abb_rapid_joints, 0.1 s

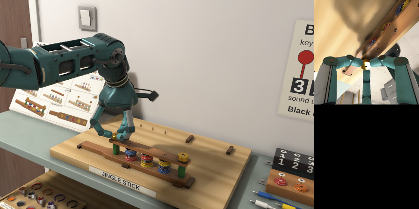R joints 9 19 77 12 -63 160, 534 -51 88, -9 -1 -100, -98 -17 9, 20, tips 0 -19 136, 15 9 136, -16 9 136. Torso joints 827. Base. Camera 17 -461 414, 82 46 -33, 50 -86 5
MoveAbsJ [8.6,19.3,76.8,12.1,-63.1,159.6], vmax, fine, tool0;
g_MoveTo 20.3;
Set_thumb [0.0,-19.2,135.9];
Set_index [15.0,8.7,135.5];
Set_middle [-16.2,9.4,136.1];
Set_torso [827.1];
Set_base [0.0,0.0,0.0];

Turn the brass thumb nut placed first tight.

MoveAbsJ [10.4,20.8,74.5,22.8,-68.1,138.0], vmax, fine, tool0;
g_MoveTo 23.7;
Set_thumb [0.0,-21.0,135.7];
Set_index [17.0,9.7,135.5];
Set_middle [-17.3,10.4,135.9];
